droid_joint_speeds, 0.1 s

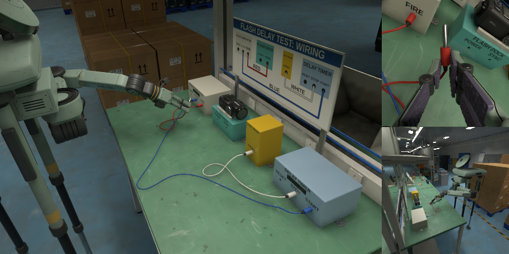R joints -98 96 88 139 123 45 -84, 702 130 106, 80 -10 -59, 23 -87 45, 12. Torso joints 613. Base. Camera 317 -956 720, 30 79 -53, 92 -39 -7

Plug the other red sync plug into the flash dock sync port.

[0.43, 0.04, -0.02, 0.04, 0.07, 0.13, 0.10, 1.00, 0.000, 0.000, 0.000, 0.00]
